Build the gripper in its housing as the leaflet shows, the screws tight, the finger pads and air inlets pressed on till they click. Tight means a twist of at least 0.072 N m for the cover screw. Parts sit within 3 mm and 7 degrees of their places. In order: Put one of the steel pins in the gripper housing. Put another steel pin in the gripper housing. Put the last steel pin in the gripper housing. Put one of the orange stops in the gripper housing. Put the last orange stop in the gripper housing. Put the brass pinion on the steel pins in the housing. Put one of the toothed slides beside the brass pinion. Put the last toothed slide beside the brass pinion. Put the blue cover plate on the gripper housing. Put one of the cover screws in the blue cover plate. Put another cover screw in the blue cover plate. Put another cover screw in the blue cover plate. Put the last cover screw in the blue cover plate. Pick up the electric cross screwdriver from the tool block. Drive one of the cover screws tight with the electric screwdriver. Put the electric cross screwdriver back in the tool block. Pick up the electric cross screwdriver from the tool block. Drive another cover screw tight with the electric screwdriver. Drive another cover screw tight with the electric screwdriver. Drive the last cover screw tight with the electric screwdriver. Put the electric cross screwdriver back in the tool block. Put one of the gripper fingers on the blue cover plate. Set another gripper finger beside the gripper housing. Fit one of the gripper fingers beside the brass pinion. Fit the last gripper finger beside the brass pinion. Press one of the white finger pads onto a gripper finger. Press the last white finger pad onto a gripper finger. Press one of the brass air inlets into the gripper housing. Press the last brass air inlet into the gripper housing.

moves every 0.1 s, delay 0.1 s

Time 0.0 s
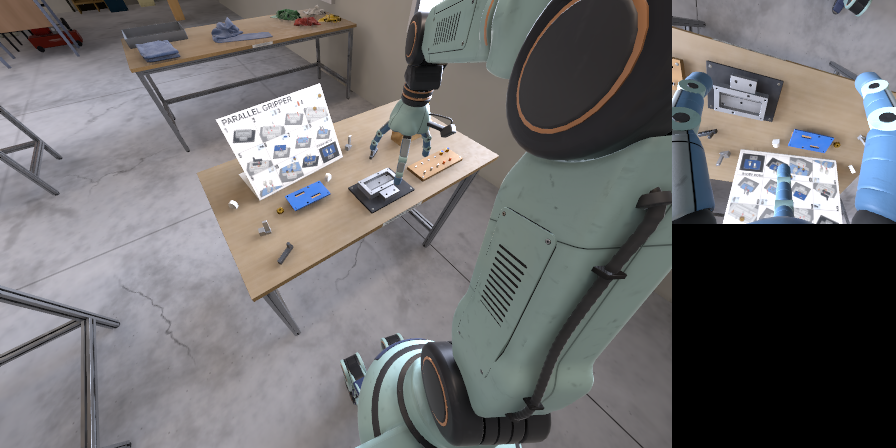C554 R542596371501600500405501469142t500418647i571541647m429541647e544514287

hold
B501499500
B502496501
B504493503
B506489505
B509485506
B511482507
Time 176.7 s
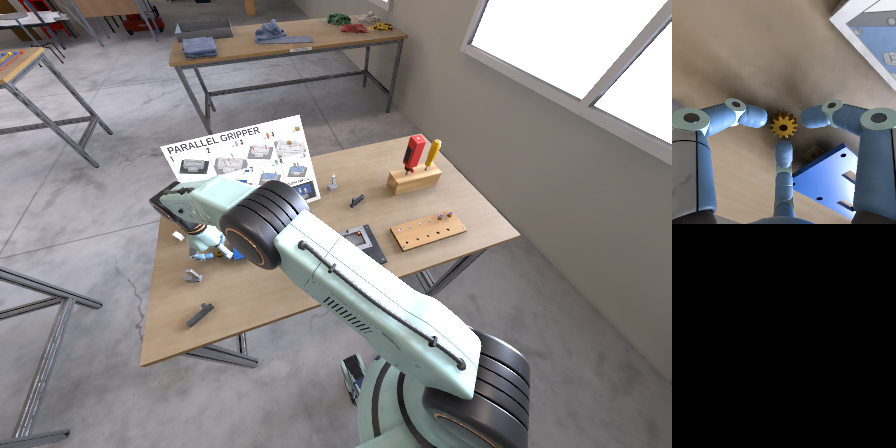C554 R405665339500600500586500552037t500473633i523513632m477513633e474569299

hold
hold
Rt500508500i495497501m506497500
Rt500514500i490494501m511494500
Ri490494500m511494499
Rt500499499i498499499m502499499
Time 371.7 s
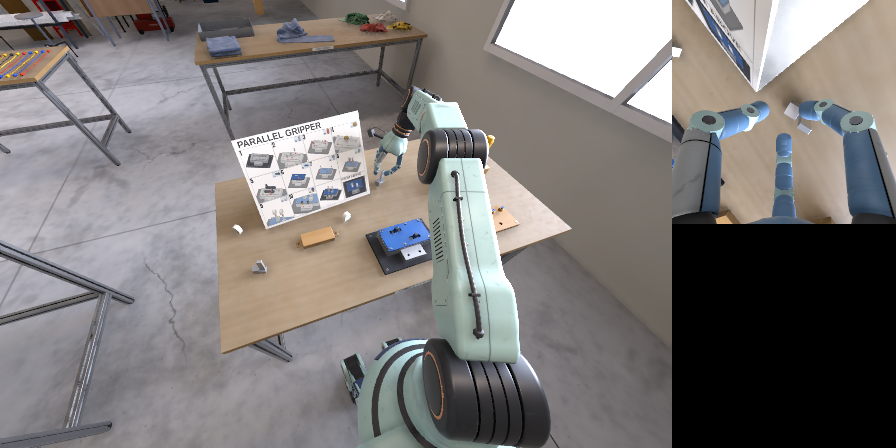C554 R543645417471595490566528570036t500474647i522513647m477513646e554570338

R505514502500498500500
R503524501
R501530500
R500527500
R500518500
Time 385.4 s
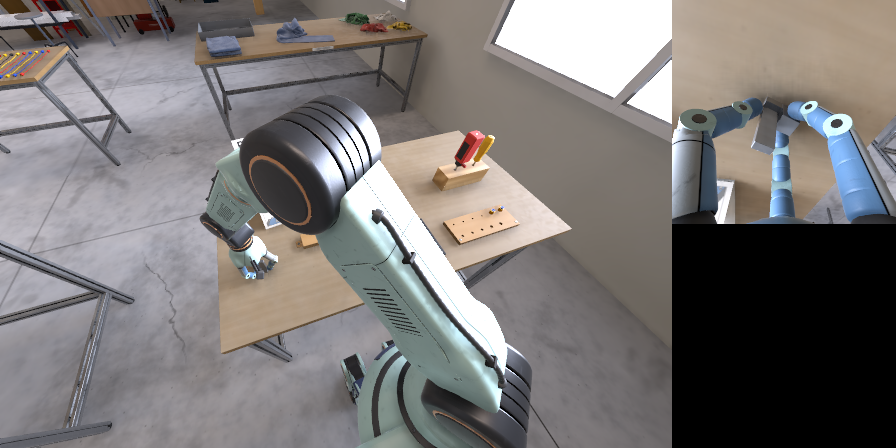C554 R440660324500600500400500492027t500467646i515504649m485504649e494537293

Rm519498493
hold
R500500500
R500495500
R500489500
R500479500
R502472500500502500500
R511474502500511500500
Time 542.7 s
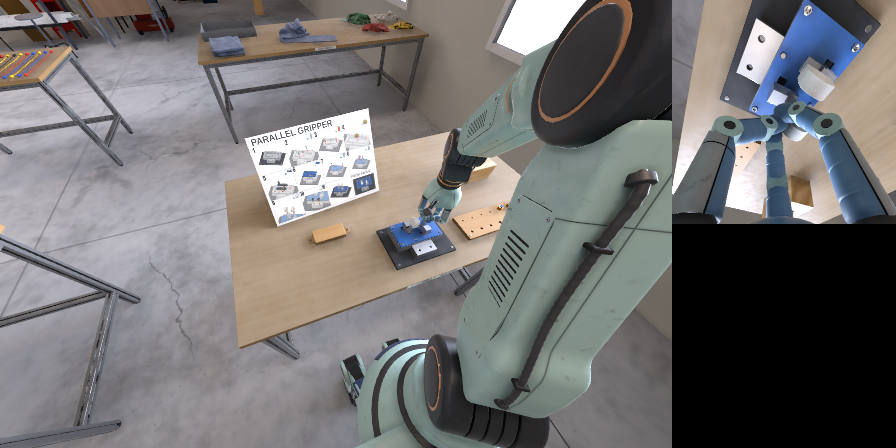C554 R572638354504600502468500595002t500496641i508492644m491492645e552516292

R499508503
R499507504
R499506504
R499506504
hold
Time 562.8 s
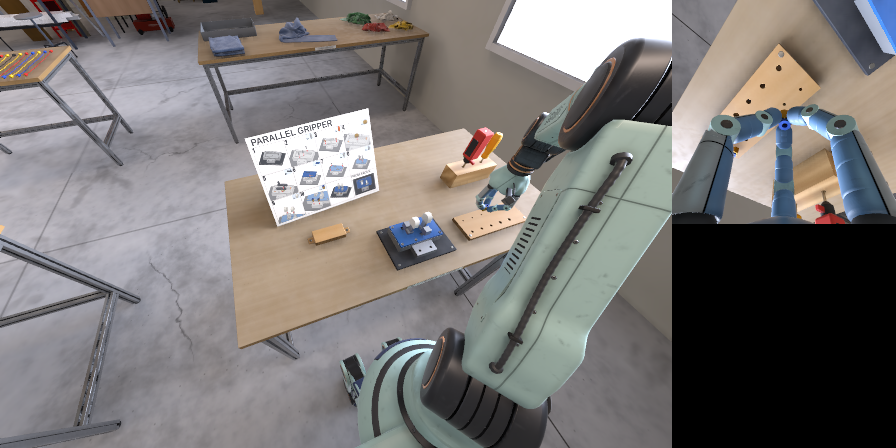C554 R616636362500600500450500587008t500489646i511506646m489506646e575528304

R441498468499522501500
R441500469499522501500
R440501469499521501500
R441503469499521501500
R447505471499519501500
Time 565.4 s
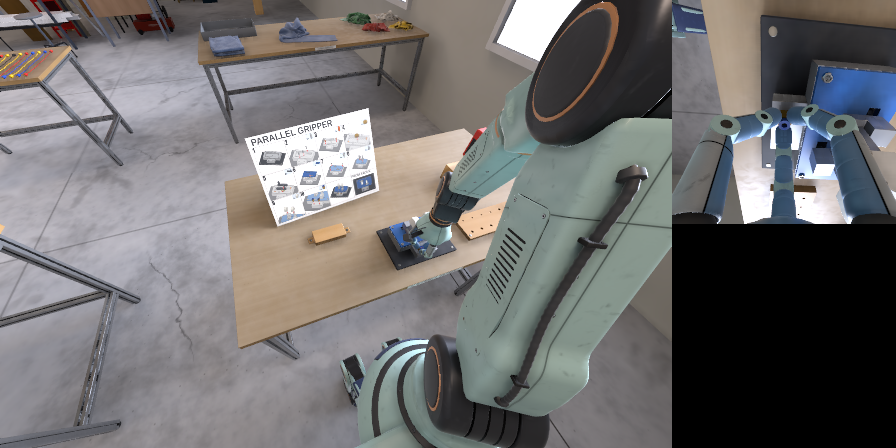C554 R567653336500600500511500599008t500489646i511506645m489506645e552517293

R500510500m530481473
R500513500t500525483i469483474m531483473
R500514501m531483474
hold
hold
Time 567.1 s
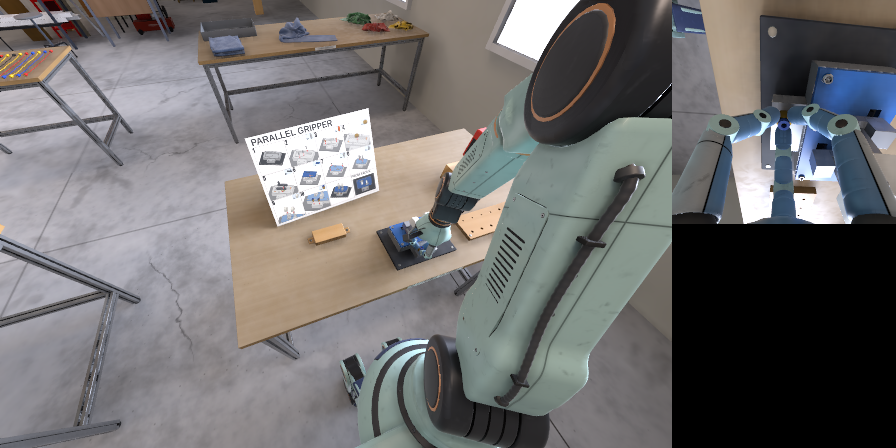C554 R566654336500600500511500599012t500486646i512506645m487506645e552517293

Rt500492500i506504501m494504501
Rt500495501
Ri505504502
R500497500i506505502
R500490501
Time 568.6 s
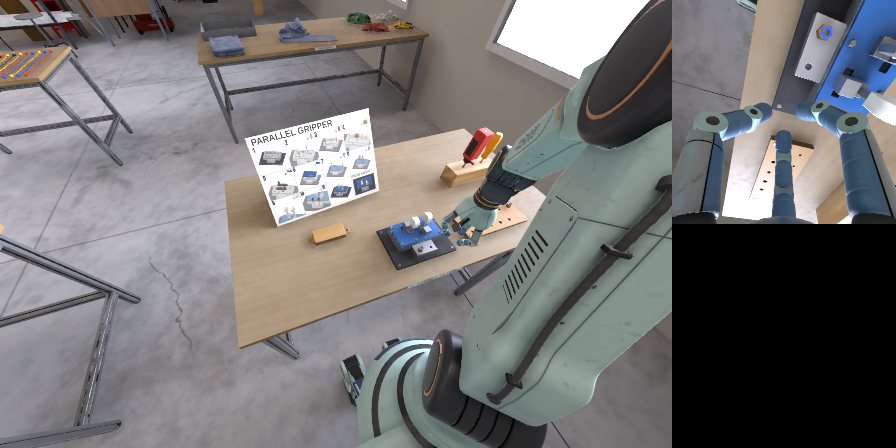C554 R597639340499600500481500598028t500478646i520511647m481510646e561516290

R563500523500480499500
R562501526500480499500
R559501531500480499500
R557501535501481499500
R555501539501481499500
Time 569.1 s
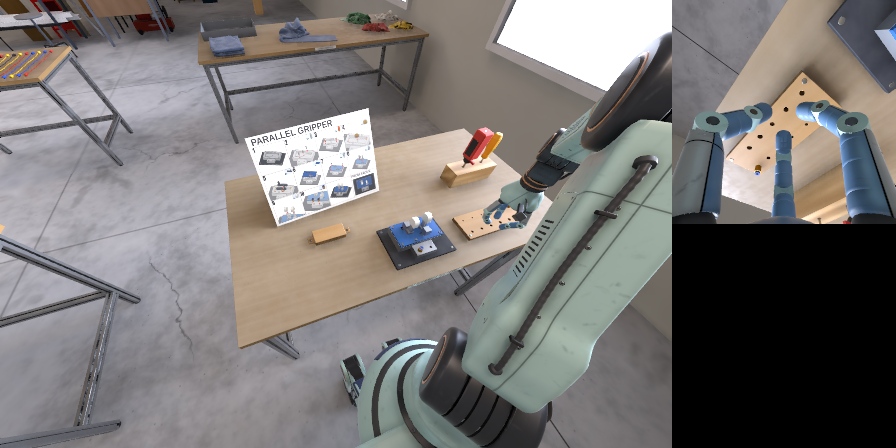C554 R627639353499600499449500586028t500478646i520511647m481510646e577526300

R553502542501481499500
R550502544501482499500
R547502546501483499500
R539503542501485499500
R529504534501488499500
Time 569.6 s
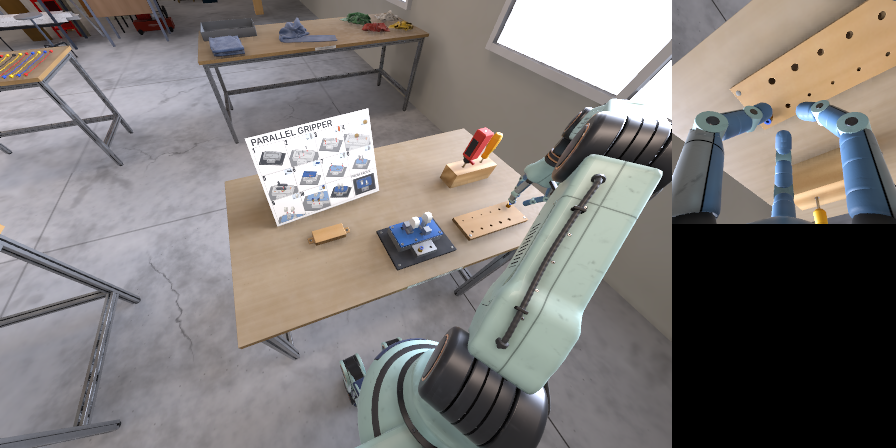C554 R655639376499600499423500564028t500478646i520511647m481510646e596551314

R518509522501492499500
R508518511
R502522505
R500520502
R499514501
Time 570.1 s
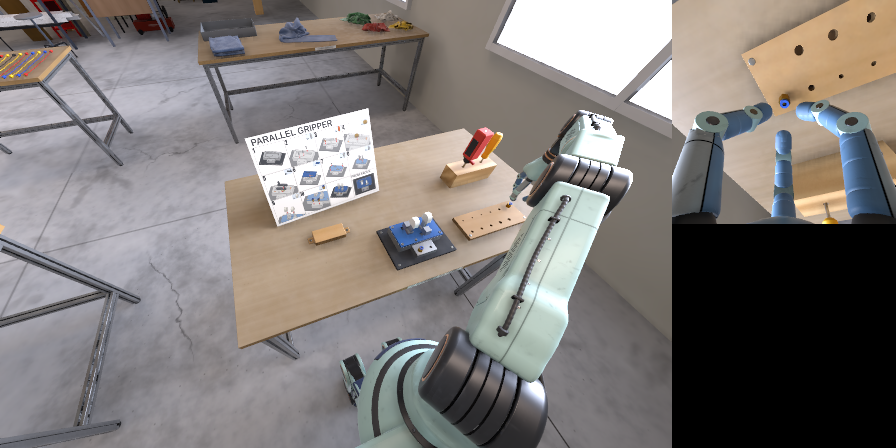C554 R661648384500600499418500557028t500478646i520511647m481510646e604573320

hold
R500501500
hold
hold
R500504500
R500508500
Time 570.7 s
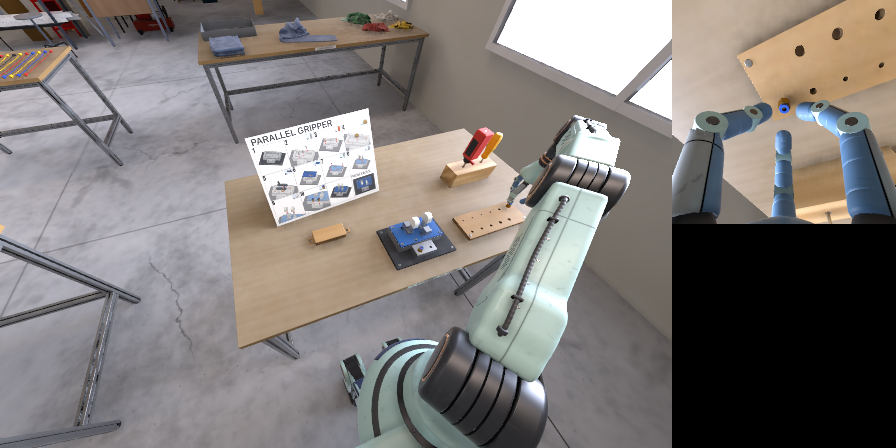C554 R661650384500600499418500557028t500478646i520511647m481510646e604574320

R500513500
R500515500501500500500
R500513500
R500509500
R500505500
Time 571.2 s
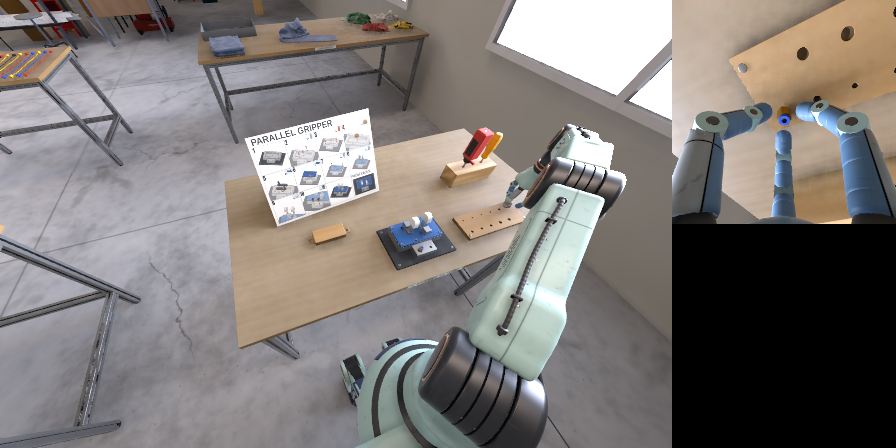C554 R661656384500600500418500557028t500478646i520511647m481510646e605575320

hold
hold
Rt500505501i495497500m504498501
Rt500510501m508496501
Rt500507500i495497500m504498500
Rt500506499i495497499m506497499
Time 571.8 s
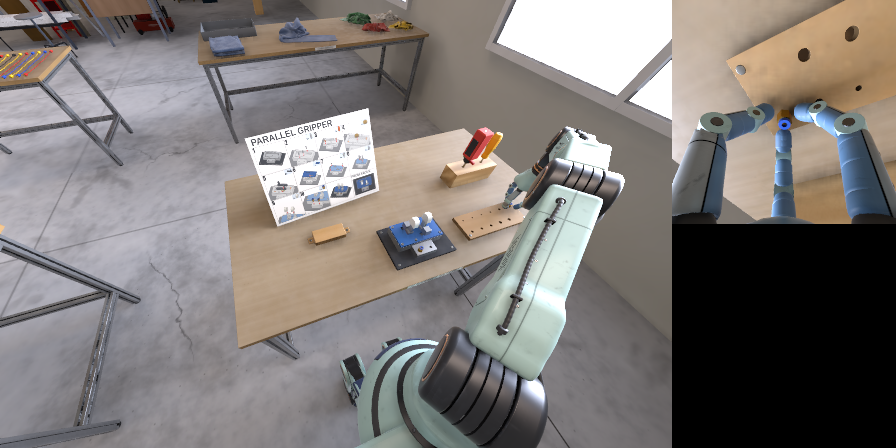C554 R661657384500600500418500557018t500484647i516509647m485508647e605576321

Rt500502499i498499499m502499499
Rt500505498i495497497m506497497
Rt500509496i490494494m511493494
Rt500511495i487493493m514492492
R500499500t500510495
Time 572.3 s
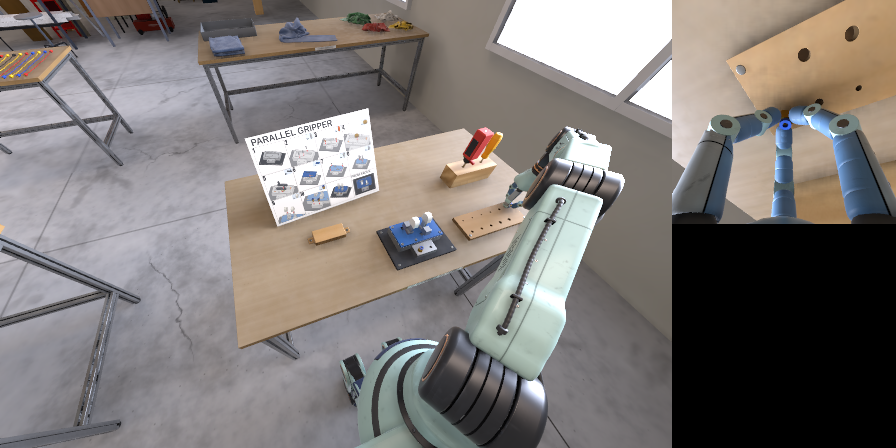C554 R661657384500600500418500557009t500488646i512507645m489506646e605576321

R500495500
R500490500t500510495i488493493m513492492
R500485500
R500480500i487493493
R499476499t500511494m514491491
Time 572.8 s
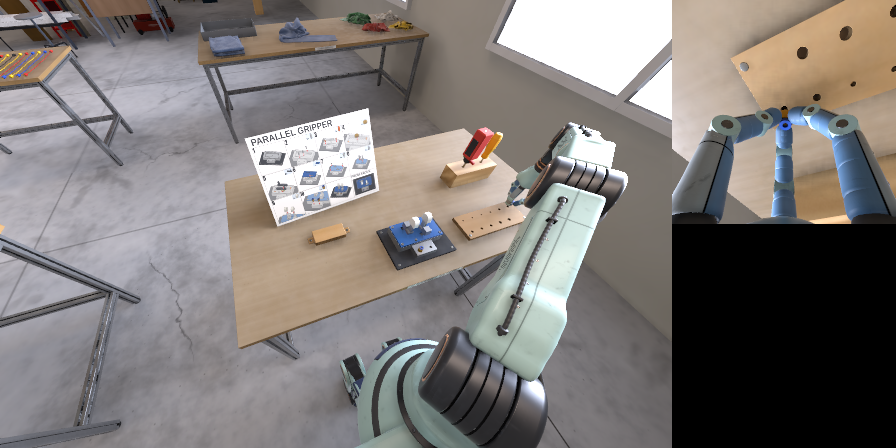C554 R661652384500600500418500557009t500489646i512507645m490506646e604573320

R495475497500501500500i486493492
R484480492500506500500
R472486486499510500500
R462490480499513500500
R456492476500516500500
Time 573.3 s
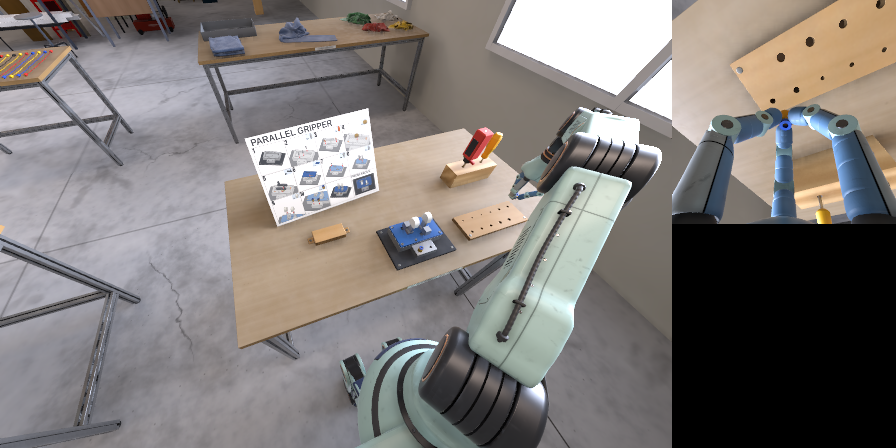C554 R653642379500600500424500565008t500489646i512507645m489506646e595552316

R454493475500517500500
R454495475499517501500
R454497476499517501500
R454498476499517501500
R454498475499516501500
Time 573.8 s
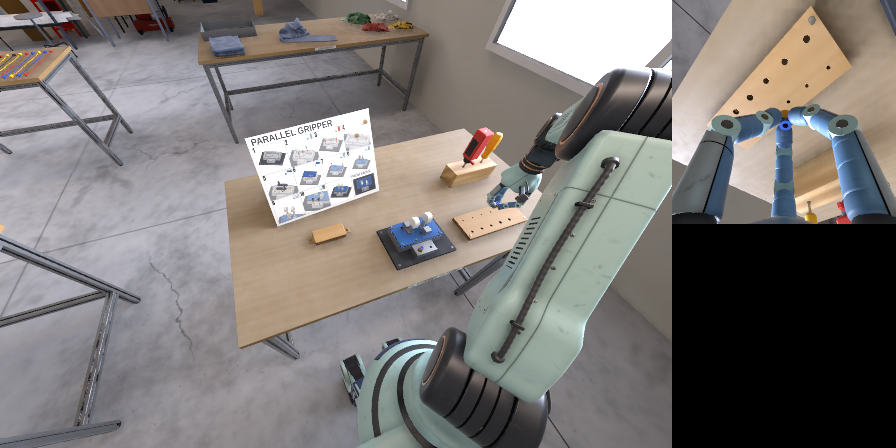C554 R627639366501600501449500586008t500489646i512507645m489506646e578531306

R455498475499516501500
R455498475499517501500
R454499476499517501500
R454499476499516501500
R454500475499516501500
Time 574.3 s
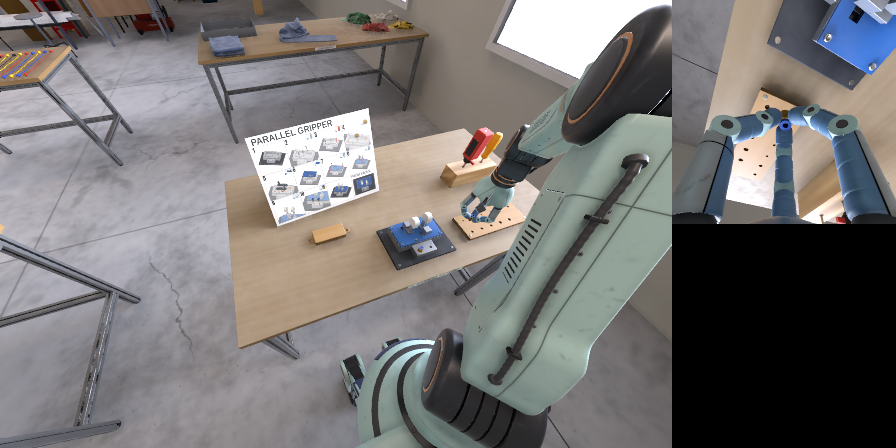C554 R604638354501600500476500597008t500489646i512507645m489506646e566521298

R454500475499517501500
R457500477499516501500
R464502481500513501500
R473504486500510501500
R485512492499506501500
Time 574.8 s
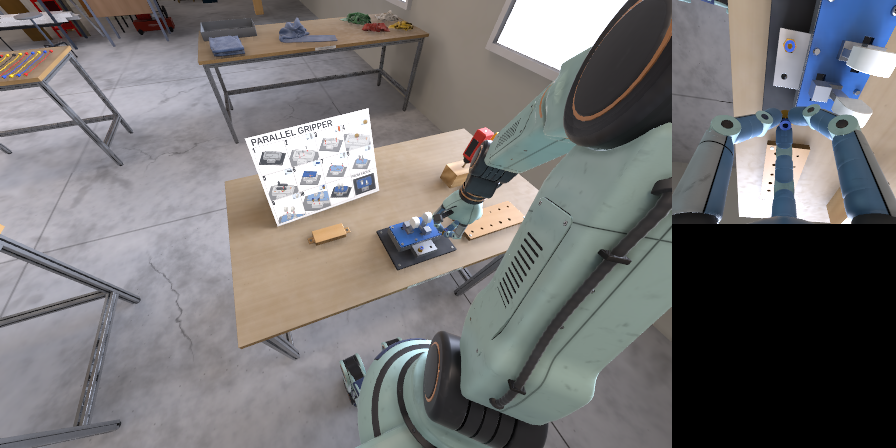C554 R580639341501600500505500600008t500489646i512507645m489506646e554514287

R495520498
R500521500
R500516500
R500509500
hold
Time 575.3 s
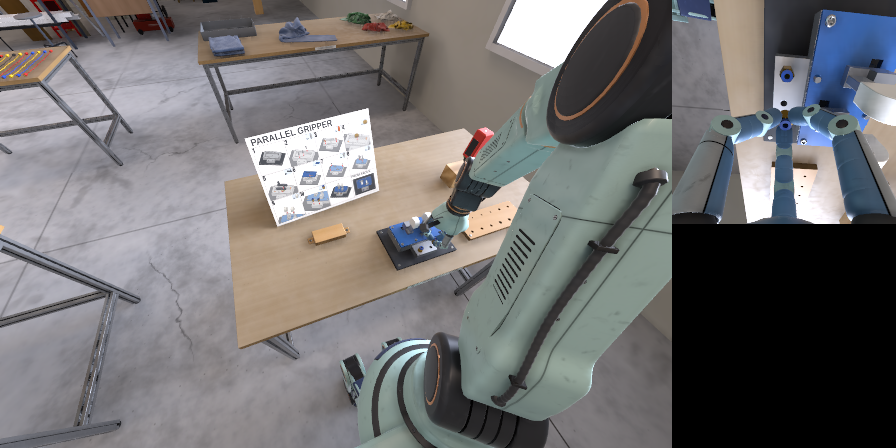C554 R576648339500600499511501599008t500489646i512507645m489506646e555516292

R500500500
hold
R500501500
R500504499
R500507498501500500500
R500508499
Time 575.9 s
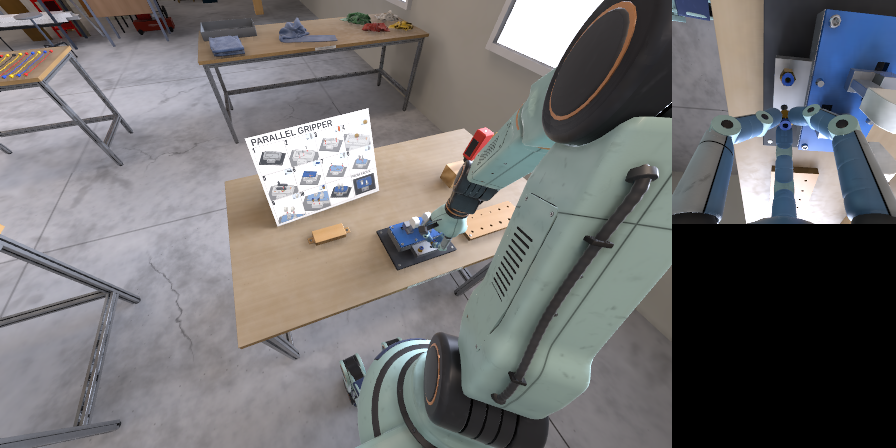C554 R576650339500600500511500599008t500489646i512507645m489506646e555517293

R501508500
R500507500
R500505500
R500503500
hold
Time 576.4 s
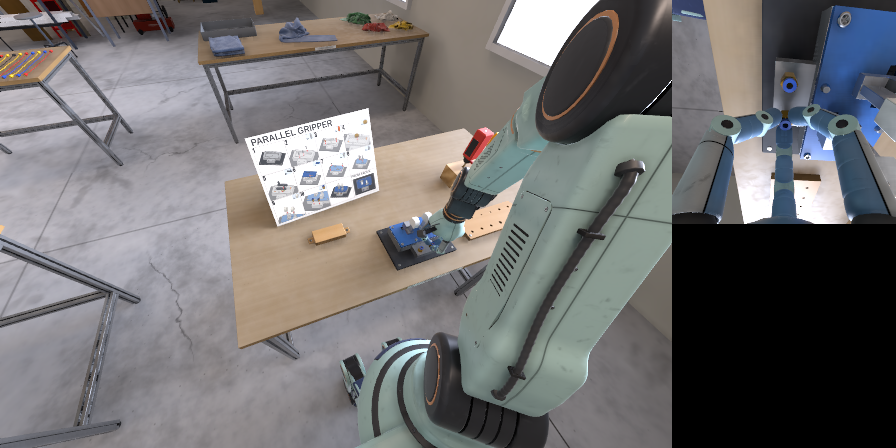C554 R576653339500600500511500599008t500489646i512507645m489506646e556518295

hold
Rt500512494i487493493
Rt500514492i484491490m518489488
R500503500t500523485i474485480m527483478
R500506500t500526482i470483475m531481473
R500507500
R500510500
R500512500i470482475m531482473
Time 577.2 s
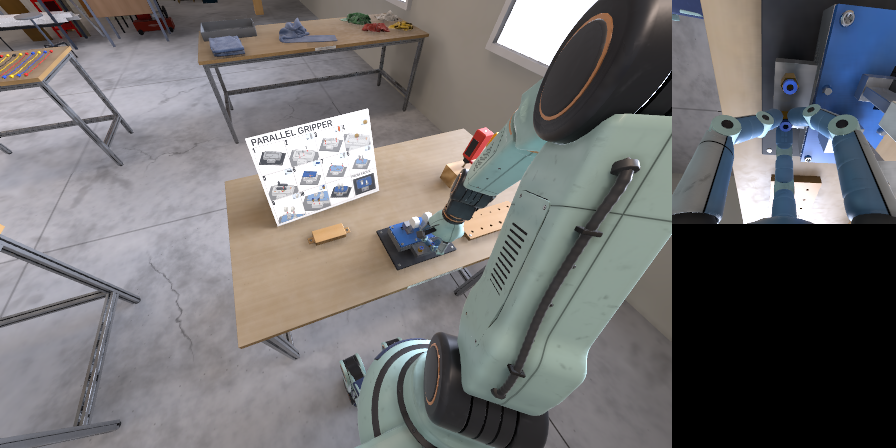C554 R576654339500600500511500599007t500490645i511507644m490506645e556519296

R499514501
hold
hold
R500509500499500499500
R500505500
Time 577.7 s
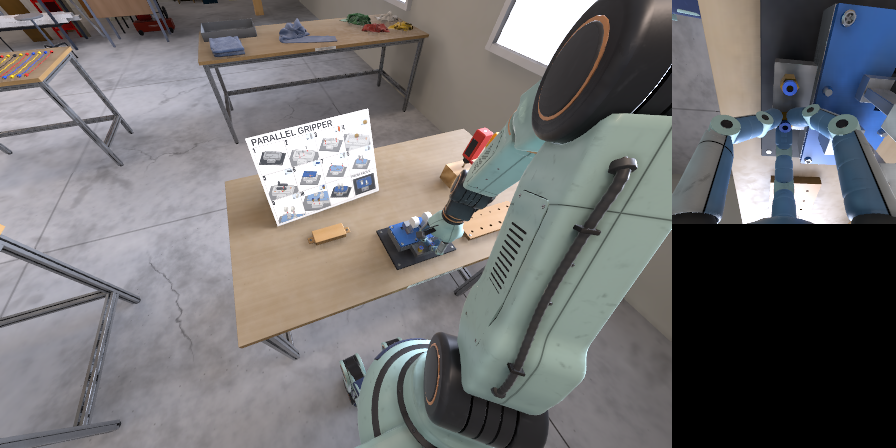C554 R576655339500600501511499599007t500490645i511506644m490506644e556519297

R499501500
R499498500
R500498500
hold
hold
Rt500513493i483490490m517490489
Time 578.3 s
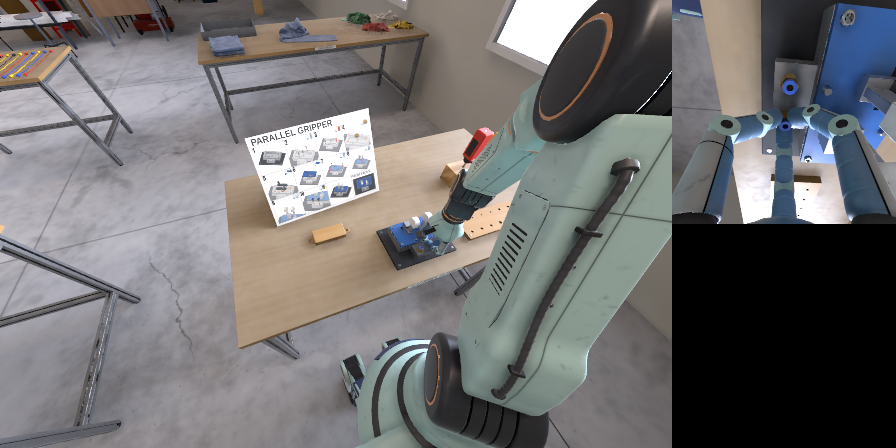C554 R576654339500600500511500599007t500489645i511506644m490506645e556518296

Rt500501500i499500500m501500500
Rt500498500i502501500m498501500
Rt500496500i503502500m497502500
Rt500497499
hold
hold
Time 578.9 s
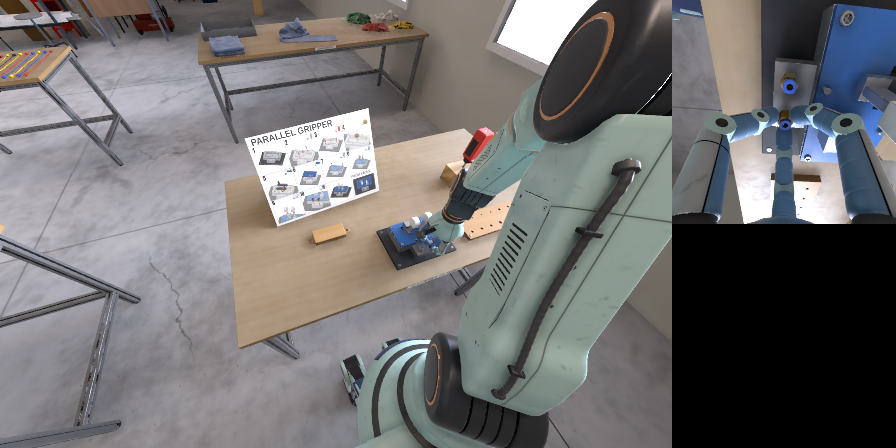C554 R576654339500600500511500599015t500485645i514508645m487508645e556518296

hold
R499497500
R499490500
R501481501500499500500t500498500m498501500
R503471503500498500500t500497501i501501501m497501501
R508464509500495500500t500496501i502501501m497502501
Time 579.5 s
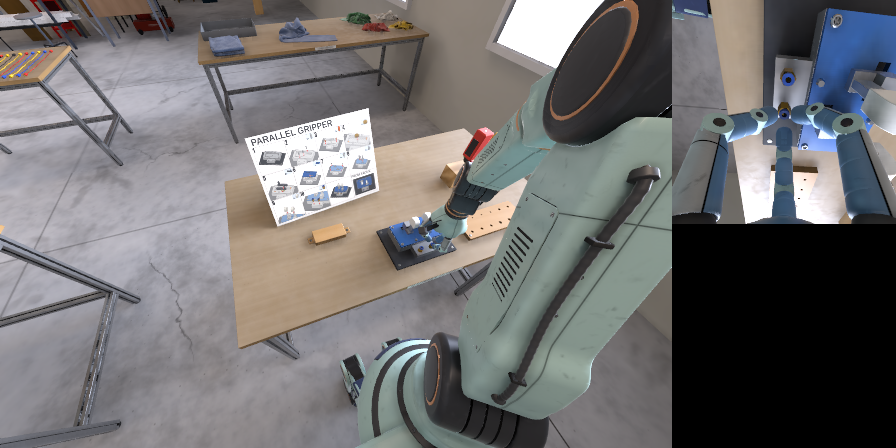C554 R576647339501600500510500600017t500484645i515508645m486508645e555516292

R516461516500490500500
R522463522499485500500t500498501i502501501
R525467526499483500500
R525473527500483500500
R524479526500483500500
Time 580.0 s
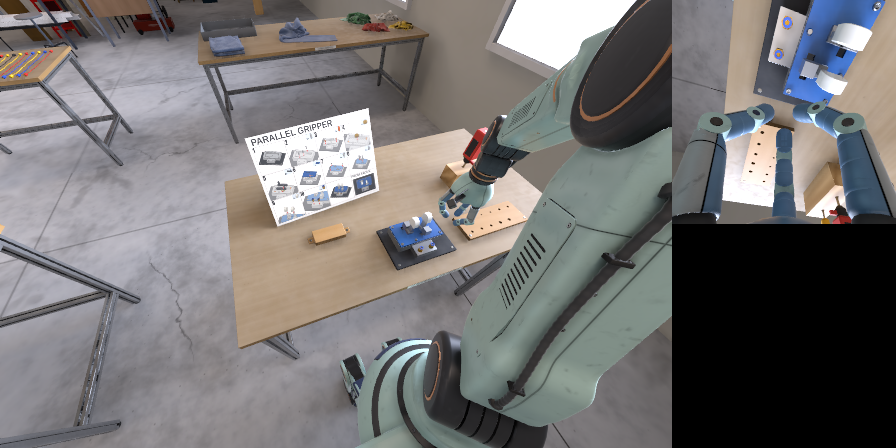C554 R587627350500600500486500599023t500480647i517509646m484510646e555514286

R520487521500486500500
R514495514500491500500m499500500
R507499507501496500500
R502500502
R500500500500499499500
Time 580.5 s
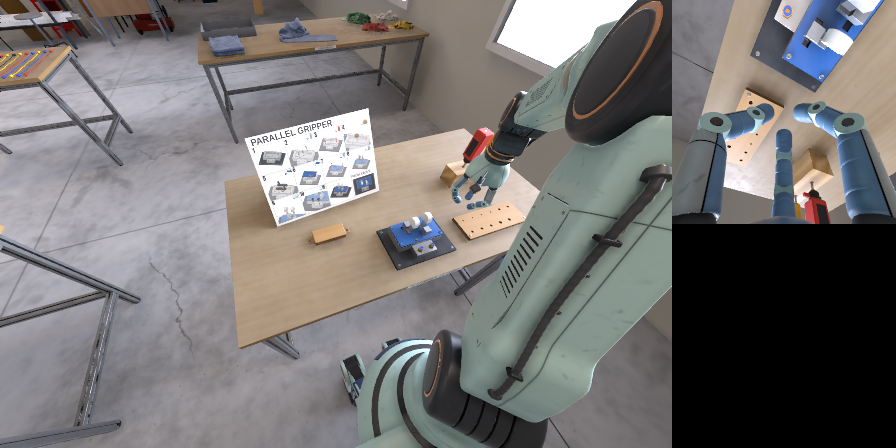C554 R595623358500600500468500595023t500480647i517509646m483510646e559516291

R500500500
R500500501500500500500
hold
hold
hold
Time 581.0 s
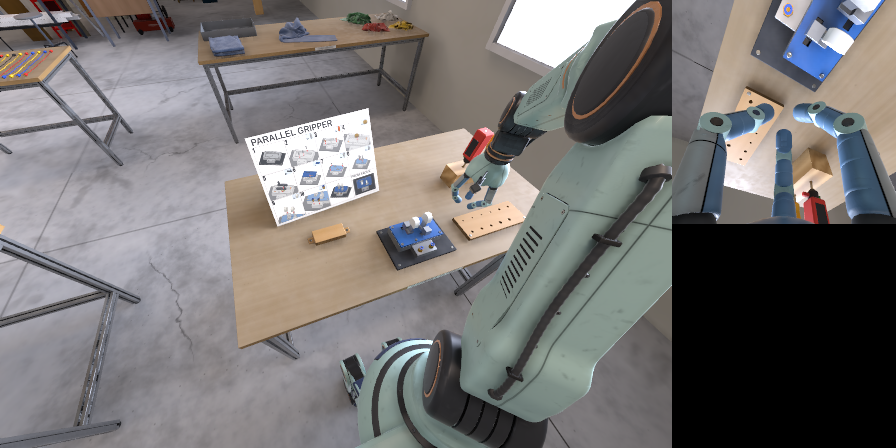C554 R595622358500600500467500595023t500480647i517509646m483510646e559516291

hold
hold
hold
hold
hold
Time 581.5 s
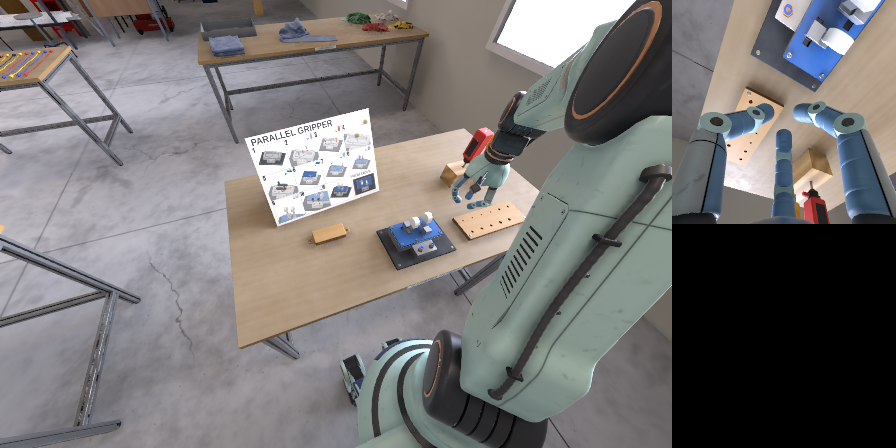C554 R595622358500600500467500595023t500480647i517510646m483510646e559516291

done
